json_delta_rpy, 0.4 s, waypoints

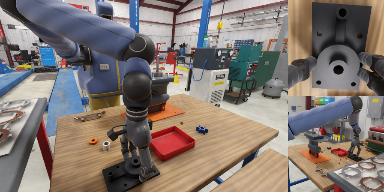R 915 -160 30, -1 -1 -100, -100 2 1, 71, tips 0 -45 176, 15 48 178, -15 48 178. Camera 1212 -310 384, -81 48 -33, 50 87 2

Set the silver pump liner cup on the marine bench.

{"arm": {"position": {"x": 0.0, "y": -0.2, "z": 18.7}, "grip": 0.48, "thumb": {"thumb_x": 0.0, "thumb_y": -3.0, "thumb_z": 0.0}, "index": {"index_x": 0.0, "index_y": -1.0, "index_z": 0.0}, "middle": {"middle_x": 0.0, "middle_y": -1.0, "middle_z": 0.0}}}
